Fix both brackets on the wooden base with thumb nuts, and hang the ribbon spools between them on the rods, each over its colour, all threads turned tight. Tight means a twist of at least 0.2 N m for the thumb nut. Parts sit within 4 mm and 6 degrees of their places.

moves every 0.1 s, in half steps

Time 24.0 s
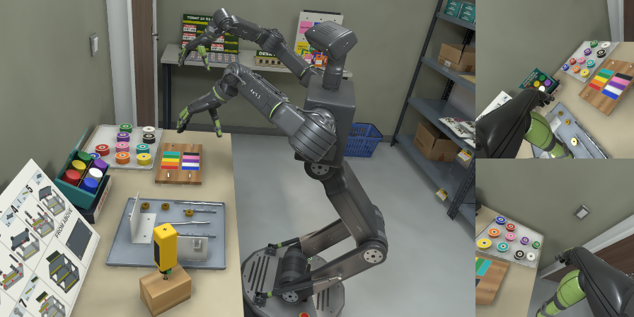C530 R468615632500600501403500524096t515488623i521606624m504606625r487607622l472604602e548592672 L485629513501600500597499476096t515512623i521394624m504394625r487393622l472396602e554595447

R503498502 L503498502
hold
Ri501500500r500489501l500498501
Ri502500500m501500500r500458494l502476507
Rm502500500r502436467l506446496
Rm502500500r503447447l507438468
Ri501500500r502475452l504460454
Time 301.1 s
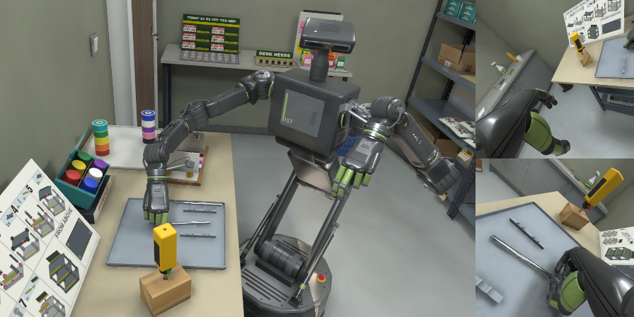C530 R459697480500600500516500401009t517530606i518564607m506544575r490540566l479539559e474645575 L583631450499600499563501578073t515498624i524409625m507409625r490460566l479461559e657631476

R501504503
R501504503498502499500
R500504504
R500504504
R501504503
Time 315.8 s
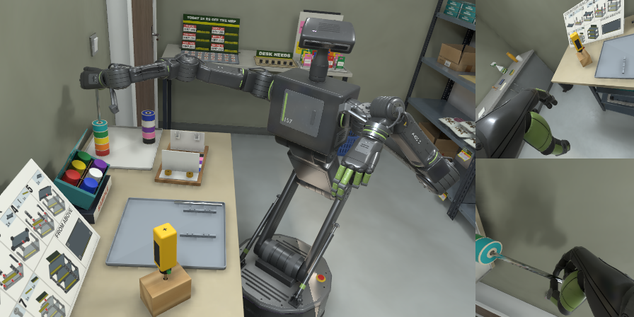C530 R381626585485539591401499485000t518535606i519555608m507545563r490543556l479540553e462608603 L582631451499600499563501578073t515498624i524409625m507409625r490460566l479461559e657631476

R502494501
hold
hold
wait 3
R503498502
R502502504496500500500
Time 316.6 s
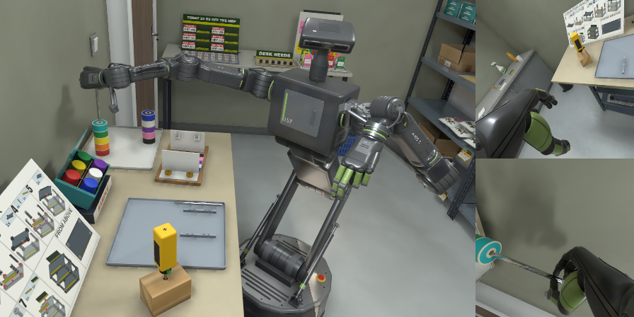C530 R381626585485539591401499485000t518535606i519555608m507545563r490543556l479540553e462608602 L582631451499600499563501578073t515498624i524409625m507409625r490460566l479461559e657631476

R502504504
R502504504497500498500
R502504501
R502504501
R502504501
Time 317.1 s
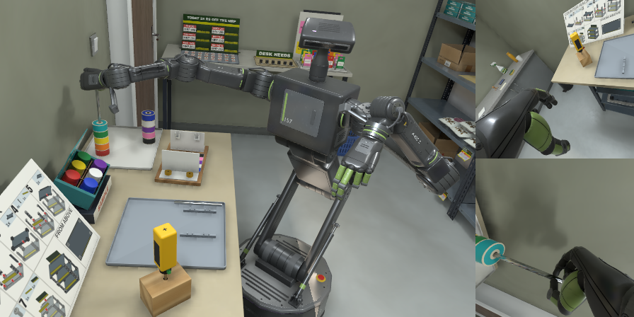C530 R381628585486542590401499485000t518535606i519555608m507545563r490543556l479540553e462608603 L582631451499600499563501578073t515498624i524409625m507409625r490460566l479461559e657631476

R503504502
R503504502
R502506501
R502508501
R502508501
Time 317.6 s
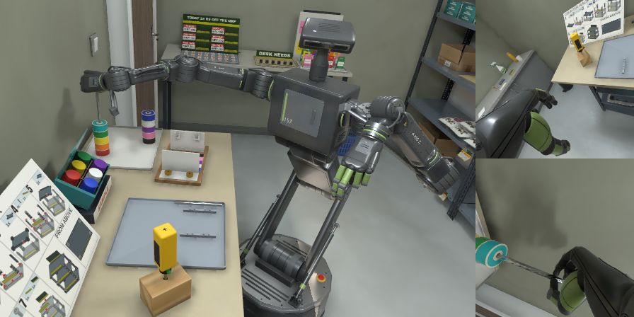C530 R381630586486542590401499485000t518535606i519555608m507545563r490543556l479540553e461609603 L582631451499600499563501578073t515498624i524409625m507409625r490460566l479461559e657631476

R503508502
R503508502
R503508502
R502508501
R502508501
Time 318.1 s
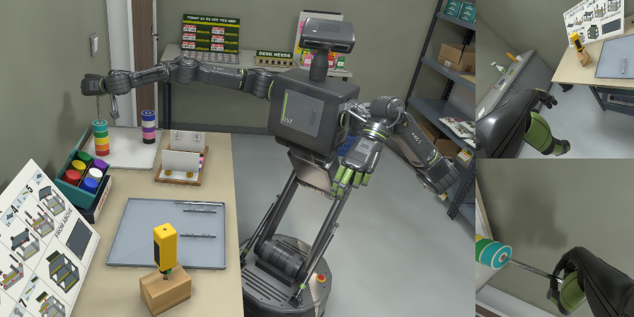C530 R381633586486542590401499485000t518535606i519555608m507545563r490543556l479540553e461611604 L582631451499600499563501578073t515498624i524409625m507409625r490460566l479461559e657631476

R503508502
R503510502
R502510504
R502508501
R502508501
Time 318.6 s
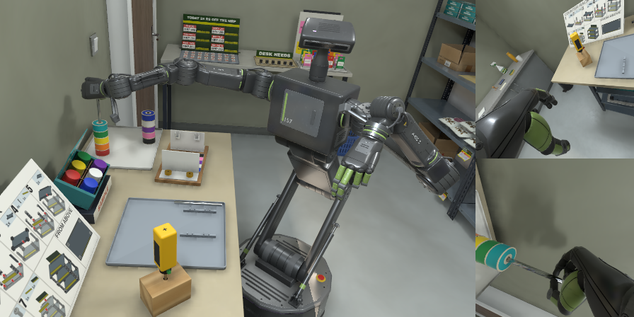C530 R381636586486542590401499485000t518535606i519555608m507545563r490543556l479540553e461612604 L582631451499600499563501578073t515498624i524409625m507409625r490460566l479461559e657631476

R502508501
R503508502
R503508502
R503510502
R502510501
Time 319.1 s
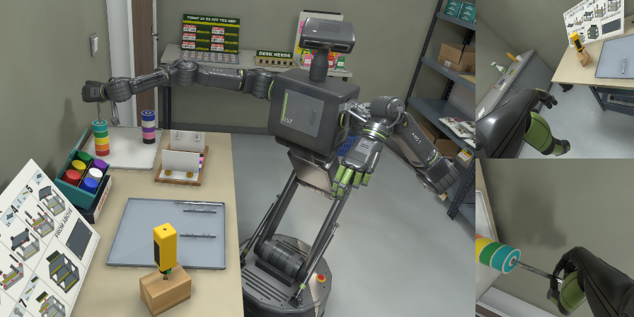C530 R381639586486542590401499485000t518535606i519555608m507545563r490543556l479540553e460614604 L582631451499600499563501578073t515498624i524409625m507409625r490460566l479461559e657631476

R502508501
R502508501
R502508501
R503508502
R503508502
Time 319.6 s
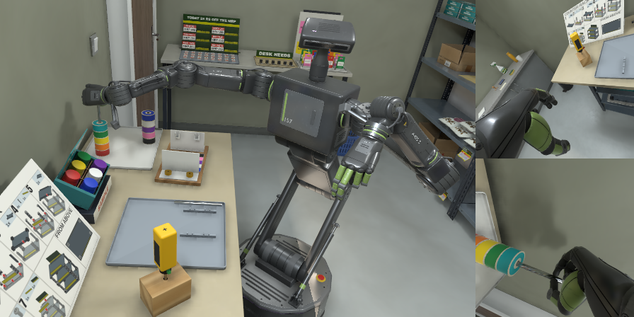C530 R381642586486542590401499485000t518535606i519555608m507545563r490543556l479540553e460615604 L582631451499600499563501578073t515498624i524409625m507409625r490460566l479461559e657631476

R503508502
R502508501
R502508501
R502508501
R502508501
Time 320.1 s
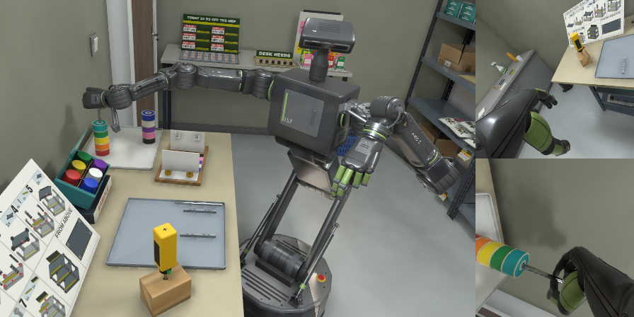C530 R381645586486542590401499485000t518535606i519555608m507545563r490543556l479540553e460616604 L582631451499600499563501578073t515498624i524409625m507409625r490460566l479461559e657631476

R503510502
R503510502
R502508501
R502508501
R502508501
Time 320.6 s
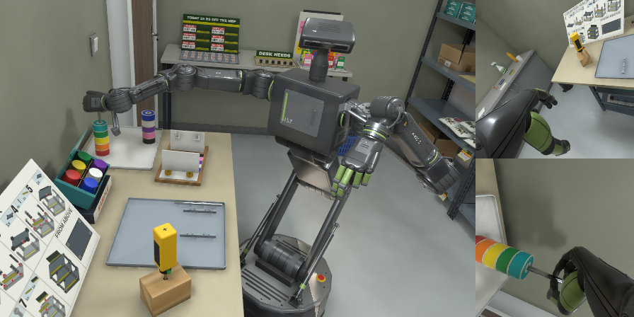C530 R381649586486542590401499485000t518535606i519555608m507545563r490543556l479540553e460618604 L582631451499600499563501578073t515498624i524409625m507409625r490460566l479461559e657631476

R503508502
R503508502
R502508501
R502508501
R502508501
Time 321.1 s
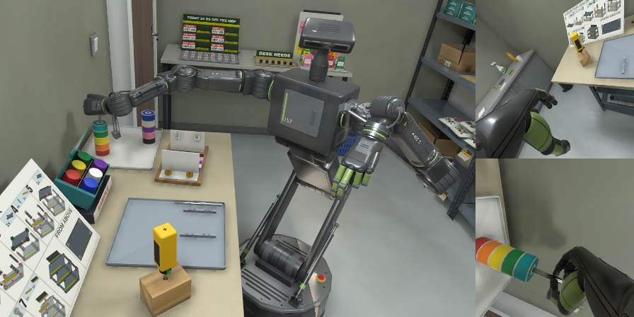C530 R381652586486542590401499485000t518535606i519555608m507545563r490543556l479540553e460619604 L582631451499600499563501578073t515498624i524409625m507409625r490460566l479461559e657631476

R502508501
R503508502
R503510502
R502510501e503498495
R502508501
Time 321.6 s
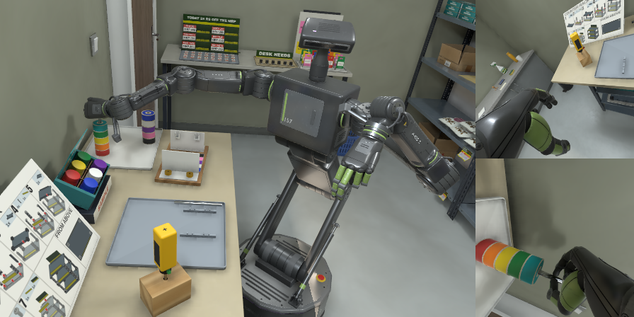C530 R381655586486542590401499484000t518535606i519555608m507545563r490543556l479540553e460620604 L582631451499600499563501578073t515498624i524409625m507409625r490460566l479461559e657631476

R502506501
R503510502
R503510502
R502508501
R502508501
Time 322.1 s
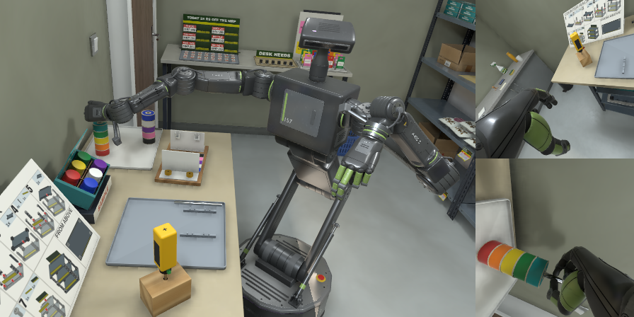C530 R381658586486542590401499485000t518535606i519555608m507545563r490543556l479540553e460621603 L582631451499600499563501578073t515498624i524409625m507409625r490460566l479461559e657631476

R502508501
R502508501
R502508501
R503504502
R503500502
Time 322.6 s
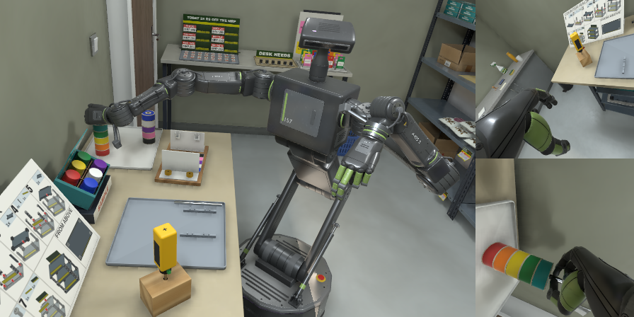C530 R381661586486542590401499484000t518535606i519555608m507545563r490543556l479540553e460623603 L582631451499600499563501578073t515498624i524409625m507409625r490460566l479461559e657631476

hold
hold
R500494507496500500500
R499494516491500499500
R499492528485500497500
R497494538481500497500
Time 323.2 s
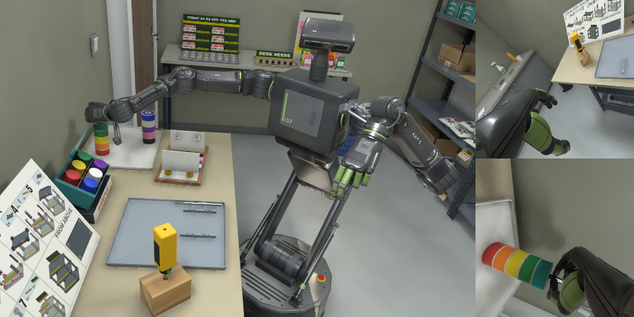C530 R381661588486547587401499484000t518535606i519555608m507545563r490543556l479540553e460621608 L582631451499600499563501578073t515498624i524409625m507409625r490460566l479461559e657631476

R495494549474502495500
R493496555470500495500
R494502558470500495500
R494506558469500497500
R493510555467500495500
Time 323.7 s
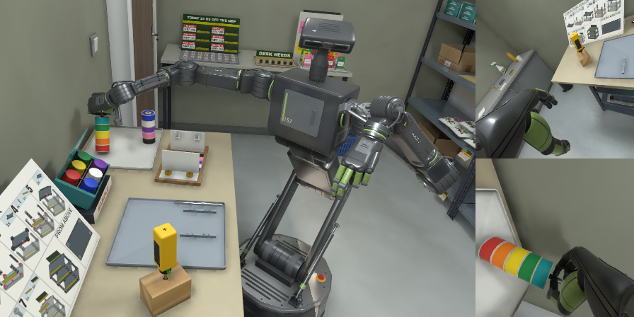C530 R379662602489569572401500485000t518535606i519555608m507545563r490543556l479540553e460620627 L582631451499600499563501578073t515498624i524409625m507409625r490460566l479461559e657631476

R493514555468500494500
R494520553470500495500
R495524552469500497500
R495528549469500497500
R494530546470500495500
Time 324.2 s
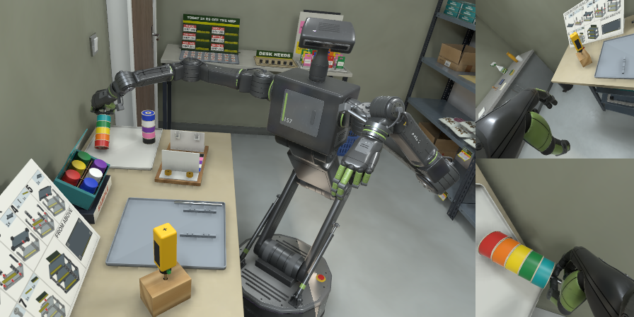C530 R377669615492587548401500485000t518535606i519555608m507545563r490543556l479540553e464622643 L582631451499600499563501578073t515498624i524409625m507409625r490460566l479461559e657631476

R496534543470500495500
R497536538470500495500
R498540537469502497500
R498542532469502497500
R498544529470500495500
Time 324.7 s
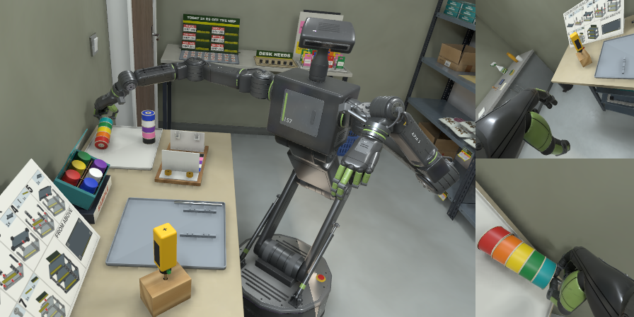C530 R375681625497598522401500485000t518535606i519555608m507545563r490543556l479540553e468624652 L582631451499600499563501578073t515498624i524409625m507409625r490460566l479461559e657631476

R498542525472500496500
R500536519475500498500
R501530513479500499500
R502520508487500499500
R502510504491500499500
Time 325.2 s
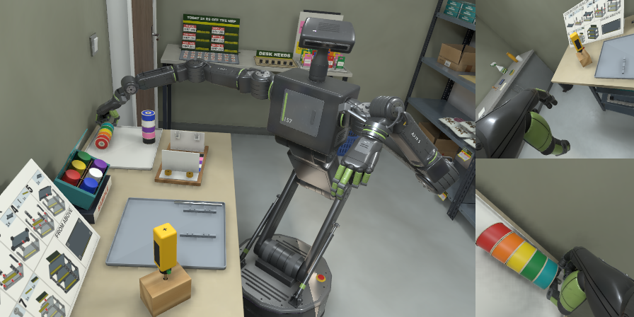C530 R375691628500600501401500485000t518535606i519555608m507545563r490543556l479540553e469626654 L582631451499600499563501578073t515498624i524409625m507409625r490460566l479461559e657631476

hold
hold
hold
hold
hold
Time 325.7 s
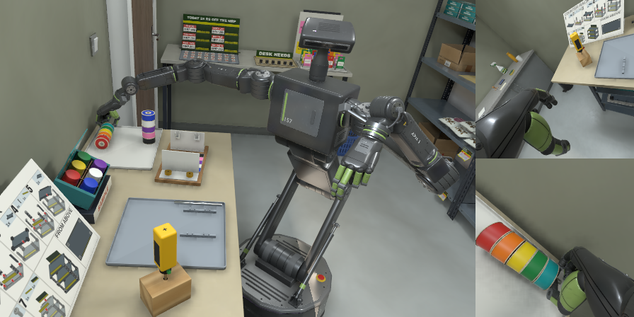C530 R375692628500600499401500485000t518535606i519555608m507545563r490543556l479540553e469626654 L582631451499600499563501578073t515498624i524409625m507409625r490460566l479461559e657631476

R503498499
R504498498
hold
hold
hold
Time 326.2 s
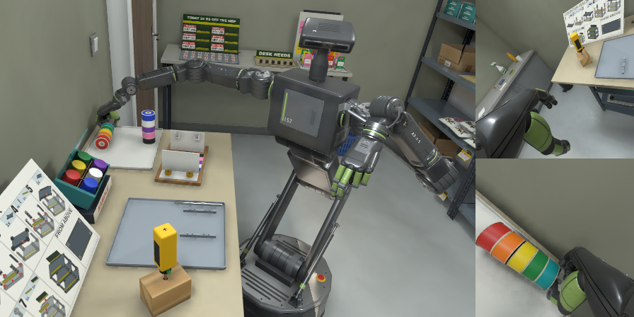C530 R375692628500600499401500485000t518535606i519555608m507545563r490543556l479540553e469626654 L582631451499600499563501578073t515498624i524409625m507409625r490460566l479461559e657631476

Rt500505498i501495497l500499501
R504498500502500501500t500502499i500498499
Rt500499500i500501500l500501500
Rt500497500i500503500l500501500
R502496501t500495500i499505500
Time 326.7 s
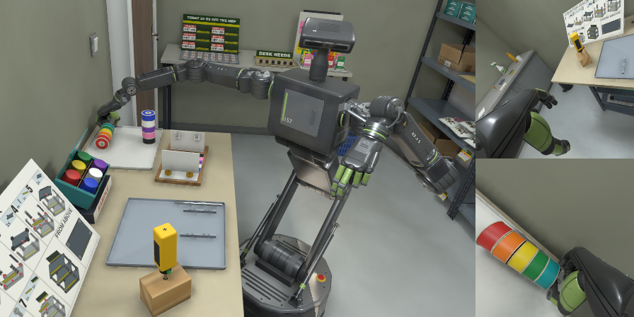C530 R375692628500600500401500485001t518534606i519556608m507545563r490543556l479540553e469626654 L582631451499600499563501578073t515498624i524409625m507409625r490460566l479461559e657631476

R501496503t500493502i499509500m500499504r500498503l500500502
R500494512t500497500i499507500m500499506r500499503l501499504
R500490522r500498506l500499503
R499488531i500501500m500500506
R498490532m500500506l500500502
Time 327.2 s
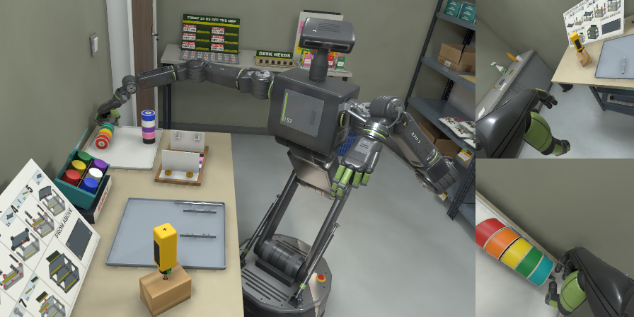C530 R374691632500600500401500485010t518530606i518564608m507544569r490541562l478539556e470626655 L582631451499600499563501578073t515498624i524409625m507409625r490460566l479461559e657631476

R497492527r500500502
R500494519r500500502
R502496508r500500502l501500502
Rr500500502
hold
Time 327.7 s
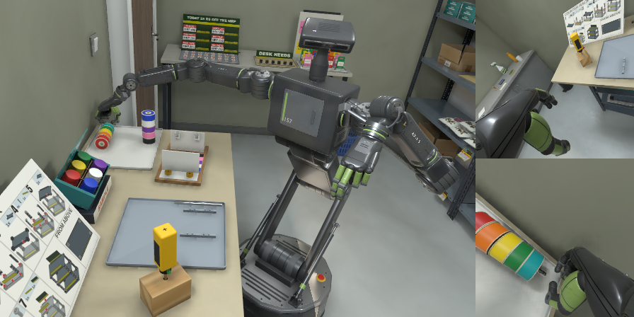C530 R374691637500600500401500485009t518530606i518564608m507544574r490541565l479539559e470626656 L582631451499600499563501578073t515498624i524409625m507409625r490460566l479461559e657631476

Rm500500501r500499501
Rr500499501
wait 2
R503500499t500505500i501495500
R502504497
R502506497500502500500i501495500
R502506497i500495500
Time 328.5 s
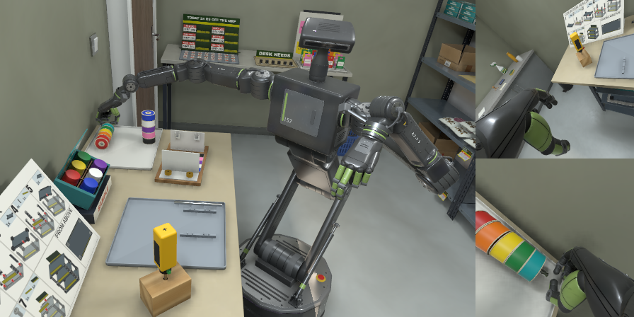C530 R374692636500600500401500486002t518534606i519559608m507544574r490540566l479539559e469626655 L582631451499600499563501578073t515498624i524409625m507409625r490460566l479461559e657631476

R503506495500504500500i500495500
R504506493t500497500i500495500
R505502489t500496500i501495500
R504498486t500500499i500499499
R504496486t500504499i500498498m500500498r500500499l500501499
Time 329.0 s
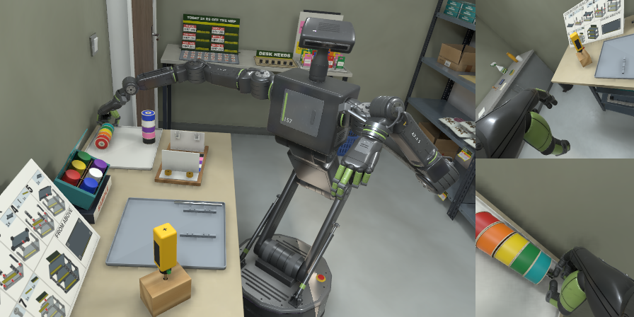C530 R374694633500600500401500487001t518533606i519553608m507544574r490540566l479539559e469627654 L582631451499600499563501578073t515498624i524409625m507409625r490460566l479461559e657631476

R504496486t500504501i500498500m499500500r499500500l500501500
R505496489t500504501i500501501
R503496492t500500499i500499500
Rt500501498i500499498m500500497r500501498l500500498
Rr501500497
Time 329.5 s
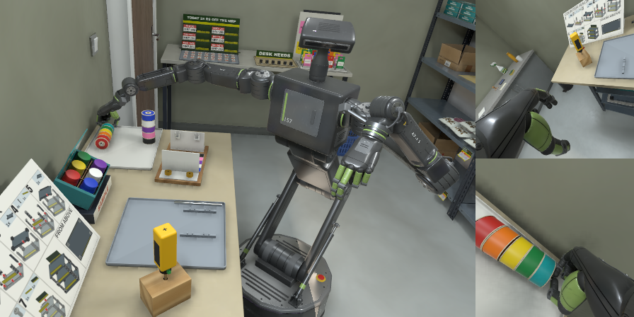C530 R374694631500600500401500487000t518536605i519552607m506544573r490540565l478540558e469627654 L582631451499600499563501578073t515498624i524409625m506409625r490460566l479461559e657631476

Rt500502500i500497499
Rm500500497r500500497l501500498
R504496500i500499500
R504494505t500499500i499503500m500500499r500500499
R503488509t500495501i499509501m500500502r500500502l500500502
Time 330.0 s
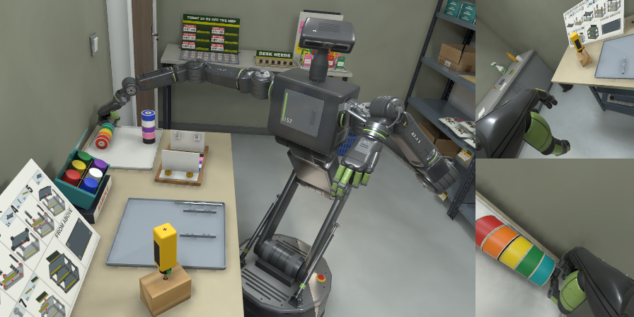C530 R374693632500600500401500487000t517537606i519552607m506544569r490540562l479540556e469627654 L582631451499600499563501578073t515498624i524409625m507409625r490460566l479461559e657631476

R505470508500498500500t500493502i498512501m500501503r500500504l500499504
R503450502500496500500t500493502i499510501m500500502
R503424499499492502500t500496500m500500502l500500502
R503402499499488502500m500500502r500500501
R503392502500486500500t500500499m500500502
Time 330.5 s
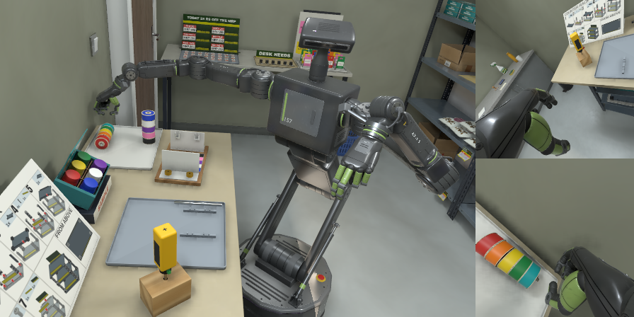C530 R374675632500600500402500480009t517530606i518564608m506544573r490540566l479539560e471624658 L582631451499600499563501578073t515498624i524409625m507409625r490460566l479461559e657631476

R503390499500486500500
R503390499500486500500
R503390499500486500500
R504388498500486500500e483472468
R505390496500486500500e482460462
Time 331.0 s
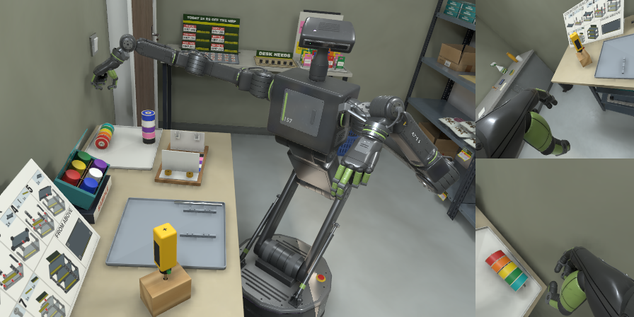C530 R375646632500600499405500468009t517530606i518564608m506544574r490540566l479539560e469619653 L582631451499600499563501578073t515498624i524409625m507409625r490460566l479461559e657631476

R516394486502484501500
R529402474502484501500
R548422455500484500500
R564446439500482500500
R573474431500484500500
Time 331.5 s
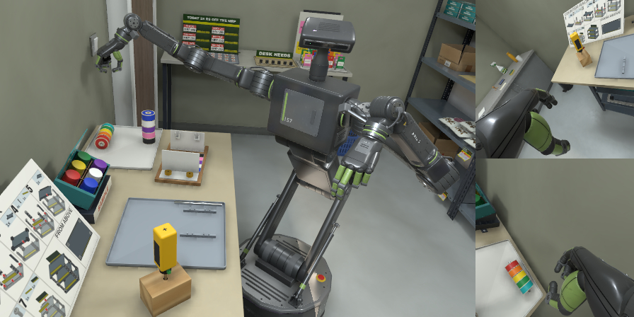C530 R385626621499600500411499454009t517530606i518564608m506544574r490540566l479539560e468614652 L582631451499600499563501578073t515498624i524409625m507409625r490460566l479461559e657631476

R579492425501486498500
R580502423501486498500
R580504423498486499500
R579506422498486499500
R579506422499486497500
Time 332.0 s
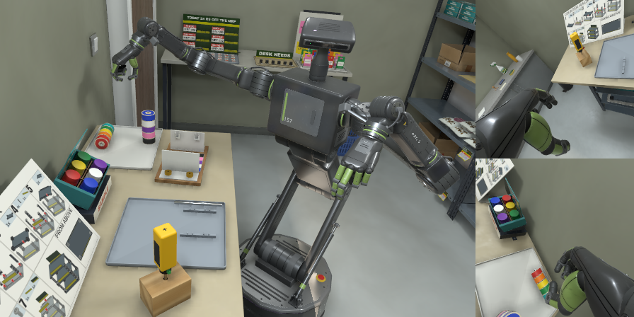C530 R406627600499600501418500443009t517530606i518564608m506544574r490540566l479539560e472618658 L582631451499600499563501578073t515498624i524409625m507409625r490460566l479461559e657631476

R579504422499486497500
R580504423498488499500
R580504423498488499500
R578504424498486499500
R577502426499486497500
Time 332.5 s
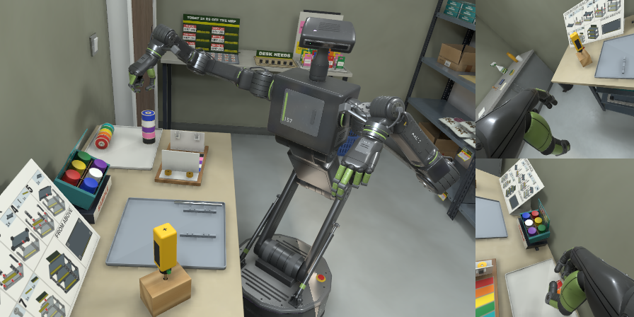C530 R427628579499600500426500433009t517530606i518564608m506544574r490540566l479539560e470618657 L582631451499600499563501578073t515498624i524409625m507409625r490460566l479461559e657631476

R577504426501486498500e487486475
R578504424500486500500e486482470
R577502426498486499500
R572502432498488499500
R566500438500490500500
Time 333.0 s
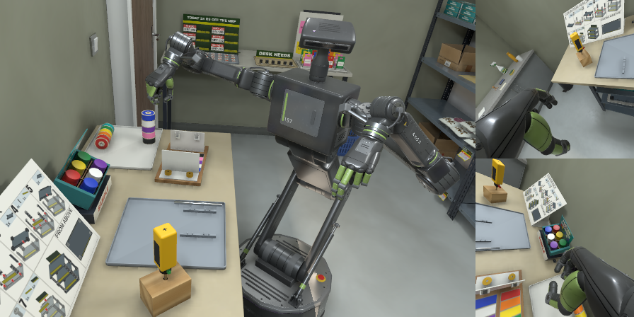C530 R447630559500600500434500425009t517530606i518564608m506544574r490540566l479539560e466614648 L583631451499600499563501578073t515498624i524409625m507409625r490460566l479461559e657631476

R553502451500492500500
R540502464500492500500
R521498483
R508496495
R502498501498500499500
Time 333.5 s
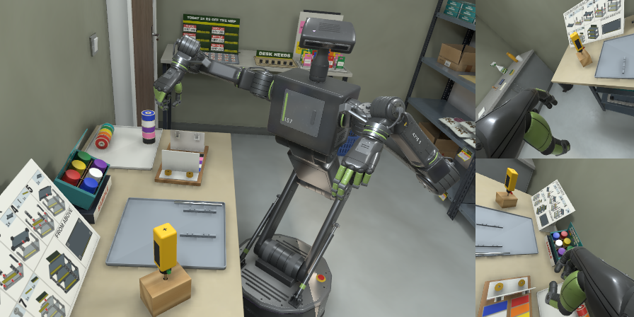C530 R454630552500600500438500422009t517530606i518564608m506544574r490540566l479539560e464612641 L583631451499600499563501578073t515498624i524409625m507409625r490460566l479461559e657631476

R501498503
hold
Rt501497505i499503505m500500505
Rt501486514i498517515m499505523
Rt500472518i500531517m498528544
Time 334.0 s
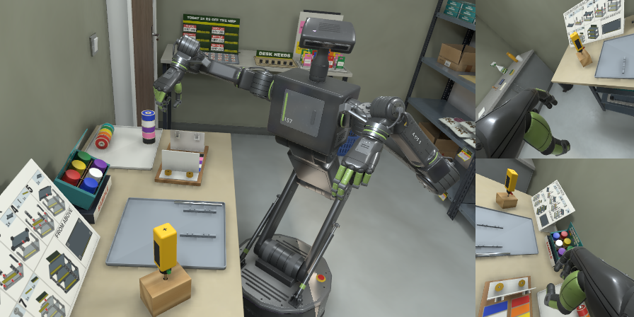C530 R454630552500600500438500422022t518522616i516574619m506544588r490540566l479539560e464612641 L583631451499600499563501578073t515498624i524409625m507409625r490460566l479461559e657631476

Rt498465513i506533511m499552545
Rm500552528
Rt498485499m502538508
Rt499492498i503505498m502519500
Ri501504499
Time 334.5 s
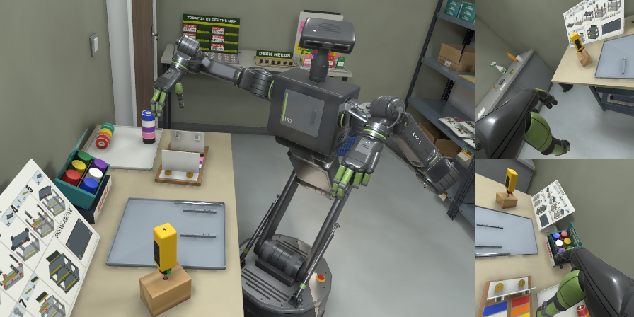C530 R454630553500600500438500422096t516489623i523603625m506605625r490540566l479539560e464612641 L583631451499600499563501578073t515498624i524409625m507409625r490460566l479461559e657631476

hold
B502502494
B508508479
B515514462
B518516454
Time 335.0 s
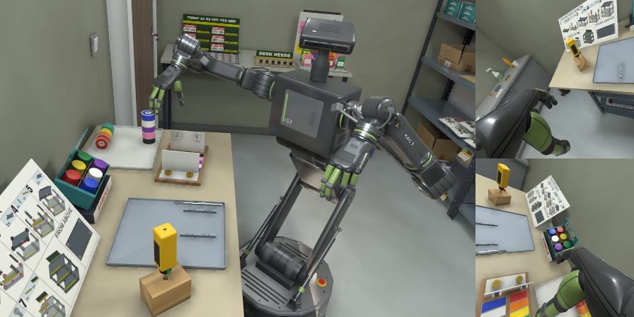C530 R452630558500600499432500427096t516488623i524606624m506607625r490540566l479539560e468612644 L572630447499600499569501573073t515498624i524409625m507409625r490460566l479461559e650631468

B516515459
B511510474
hold
hold
hold
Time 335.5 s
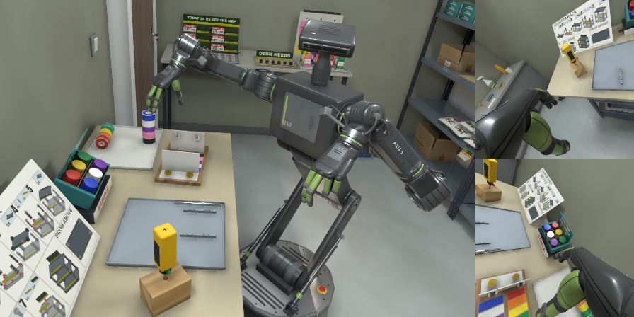C530 R450630561500600500427500431096t516488623i524606624m506607625r490540566l479539560e473613648 L563631442499600499573501568073t515498624i524409625m507409625r490460566l479461559e640631456

hold
hold
hold
hold
hold
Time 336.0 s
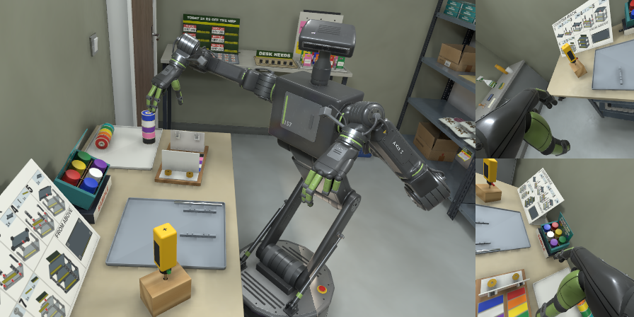C530 R450630561500600500427500431096t516488623i524606624m506607625r490540566l479539560e473612647 L563631442499600500573501568073t515498624i524409625m507409625r490460566l479461559e640631456

hold
hold
R486494510500504500500t499516502i500490501m500489500
R467494522500508500500t499517502i500489501m500488500
R446516536500514500500t500515501i500487500m500488500
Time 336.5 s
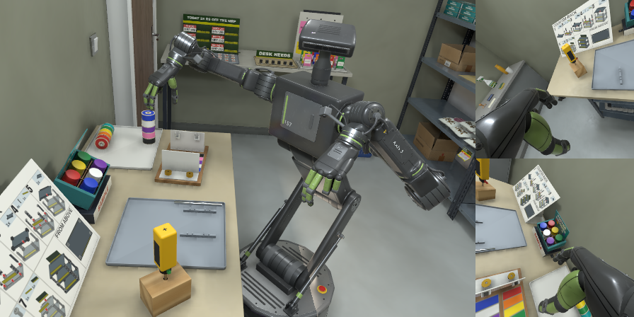C530 R445630564500600500425500434080t515502625i523596625m506596625r490540566l479539560e473613648 L563631442499600500573501568073t515498624i524409625m507409625r490460566l479461559e640631456

R431540548500518500500t500503500i500495500
R422554554500520500500t500502500i500495500m500495500
R420554553499520502500i500496500m500495500
R420554553499520502500t500505500i500498500m500499500
R421554552500520500500t500501500i500499500m500498500
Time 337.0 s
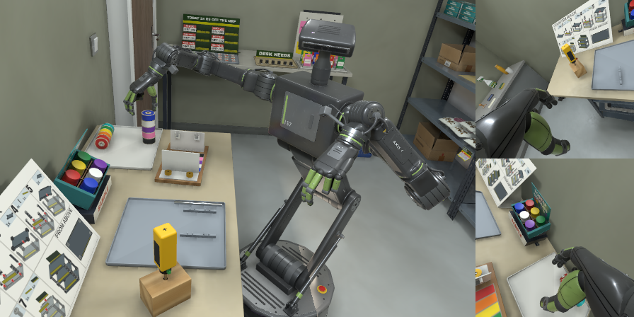C530 R423645578500600500414500449069t515506625i523589625m506590625r490540566l479539560e477618655 L563631442499600499573501568073t515498624i524409625m507409625r490460566l479461559e640631456

R421552552500522500500t500503500i500498500m500498500
R421552552501522503500t500498500i500499500m500499500
R423552553501520503500t500503500i500498500m500498500r500500499l500500499
R423552553499520502500t500498500i500501500m500499500r499500500l501500500
R421552552499520502500r499500500e493502486
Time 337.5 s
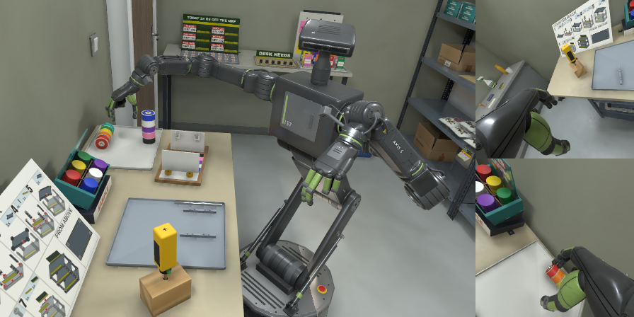C530 R402660592501600500406500467066t515507625i523588625m506588625r490540566l479539559e477621655 L563631442499600499573501568073t515498624i524409625m507409625r490460566l479461559e640631456

R422552550502520501500r500500501e488502478
R422552550501522503500e484506470
R424552548499520502500e480510465
R431546544499518502500m500501500e480510461
R443542537501516503500e480510461
